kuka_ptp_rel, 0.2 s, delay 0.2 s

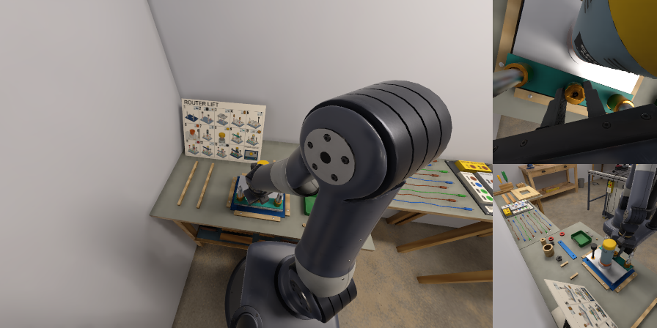R joints -36 23 123 -18 27 16, 329 159 77, 20 -3 -98, 58 -80 14, 28. Torso joints 528. Base. Head 9 52. Camera 15 165 707, 61 9 -79, 15 -99 0

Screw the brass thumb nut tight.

PTP_REL {A1 0.61, A2 -0.17, A3 0.39, A4 1.56, A5 -1.09, A6 22.89}
GRIP(22.9)
